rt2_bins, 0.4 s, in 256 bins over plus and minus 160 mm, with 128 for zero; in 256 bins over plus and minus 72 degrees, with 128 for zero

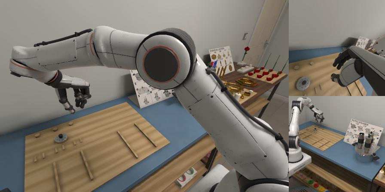R 709 282 185, -1 -1 -100, 62 -79 1, 28, tips 21 42 176, 34 91 178, 9 91 178, -14 57 94, -30 55 85. Base. Camera 79 341 571, 70 -51 -50, -58 -82 2

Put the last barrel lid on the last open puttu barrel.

0 141 190 96 128 128 130 202 128 128 128 128 128 128 128 128 128 128 128 128 128 128 128 128 128 128
